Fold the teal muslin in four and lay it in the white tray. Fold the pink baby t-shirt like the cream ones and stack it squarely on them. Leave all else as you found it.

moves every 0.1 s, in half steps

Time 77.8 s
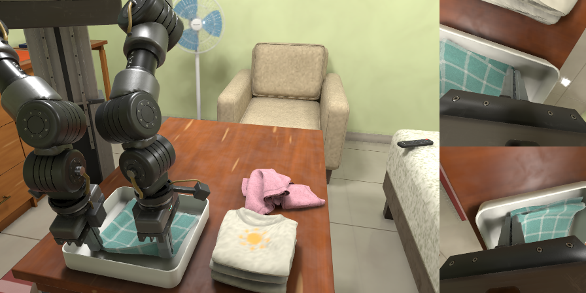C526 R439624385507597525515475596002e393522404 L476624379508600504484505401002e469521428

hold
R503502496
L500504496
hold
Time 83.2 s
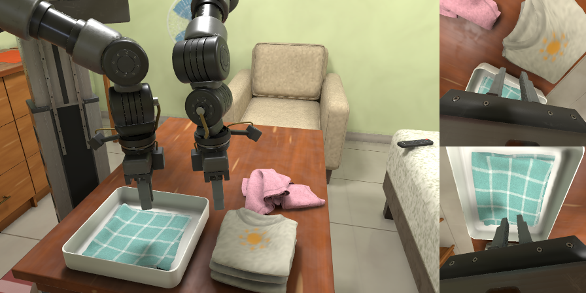C526 R465605396504600500493500600018e411504391 L502605396507600498507497400029e499505450

B500500571
B500500566
B500500558
B500500547
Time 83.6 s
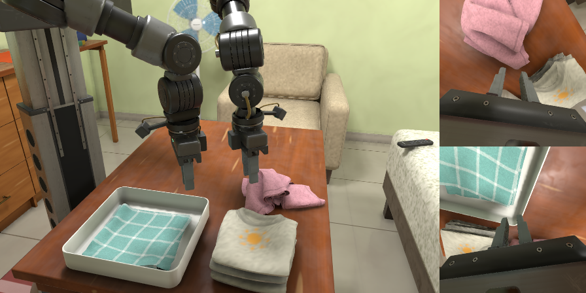C526 R487605415503600501472500596018e433504399 L523605424507600499528497404029e508505474

B500500534
L498502496 B500500518
R498502496 L497502495500500500500
R497502495
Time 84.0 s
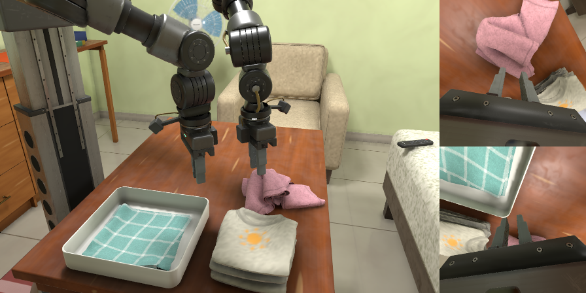C526 R491605420503600501467500594018e440504402 L526605430507600499532497405029e509505482

L498502496
hold
hold
R501502502
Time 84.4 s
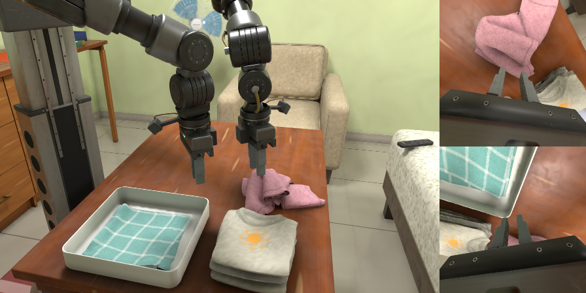C526 R490605420503600501467500594018e439504401 L526605430507600499532497405029e509505481

hold
hold
hold
hold
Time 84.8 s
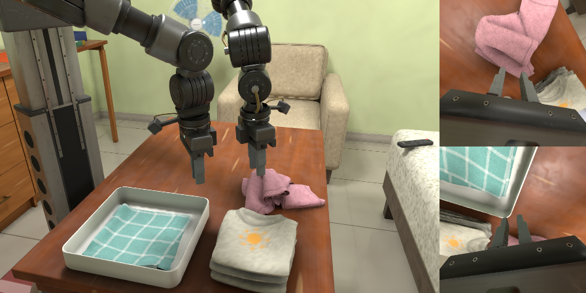C526 R490605419503600501467500594018e439504401 L526605430508600499532497405029e509505481

R500500500e501494493 L500500500e508494502
Re500496491 Le512496505
Re499498489 Le513498507
Re501500488 Le513498507
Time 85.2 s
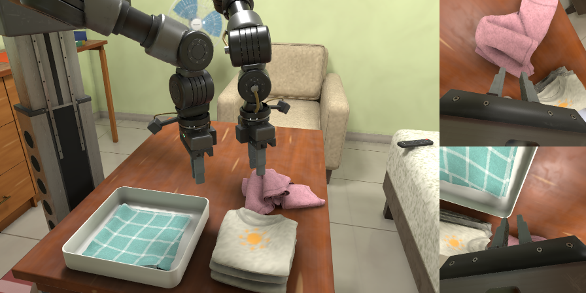C526 R490605419503600501467500594018e439505400 L526605430508600499532497405029e510506482

Re500502487 Le514500506
R501500502e500502487 Le515502508
Re500504487 Le515502508
Re498506488 Le514504509
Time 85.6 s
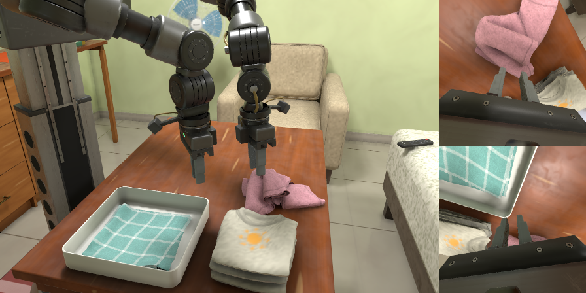C526 R490605420504600501467500594018e439507398 L526605430508600499532497405029e513508483

Re498506488 Le513504507
Re498504488 Le513506507
Re499506489 Le511508508
Re497506490 Le510508506
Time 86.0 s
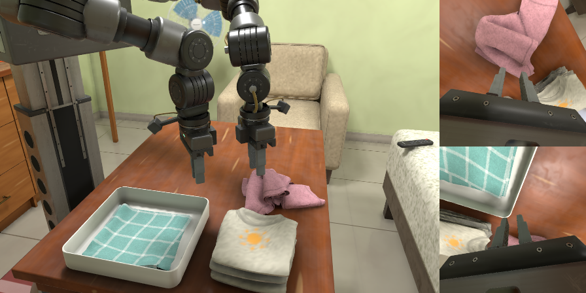C526 R490605419504600501467500594018e439510396 L526605430508600499532497405029e515510485

Re498506492 Le508506507
Re498506492 Le507506505
Re496508493 Le507506505
R500504500e496508493 Le506508506
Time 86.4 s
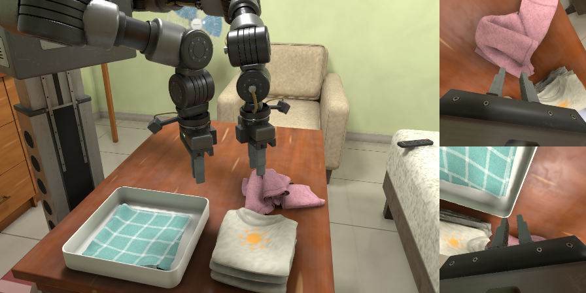C526 R490605419504600501467500594018e438512394 L526605430508600499532497405029e516513486

Re497504495 Le505506504
Re498504496 L500504500e502506504
Re498500496 Le504502503
hold
